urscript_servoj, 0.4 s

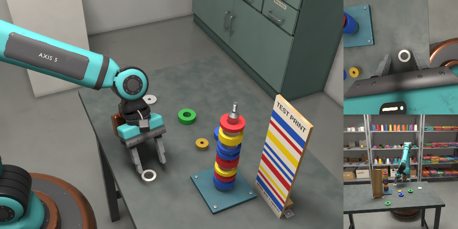R joints 24 -16 133 -30 55 -98, 421 -258 56, 0 -45 -89, -100 0 0, 57. Camera 119 -851 812, 39 64 -66, 85 -52 1
servoj([0.4141, -0.2743, 2.3158, -0.5193, 0.9658, -1.7119])
rq_move(122)

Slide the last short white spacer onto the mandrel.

servoj([0.4139, -0.2803, 2.3373, -0.5199, 0.9550, -1.7058])
